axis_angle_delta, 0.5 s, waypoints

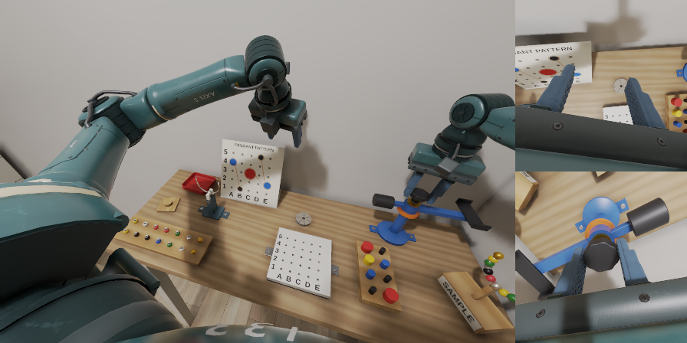R 603 -95 163, 0 0 -100, -5 100 0, 38. L 508 233 263, 49 1 -87, 0 -100 -1, 62. Base. Head 33 39. Camera 101 47 514, 65 42 -63, 55 -84 0

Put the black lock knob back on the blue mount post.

right position: 0.1 0.0 0.0; rotation: 0.00 0.00 -1.00 60.6; gripper: 2.9
left position: 0.0 0.0 0.0
base: -0.1 0.0 0.0
head: -0.1 0.0
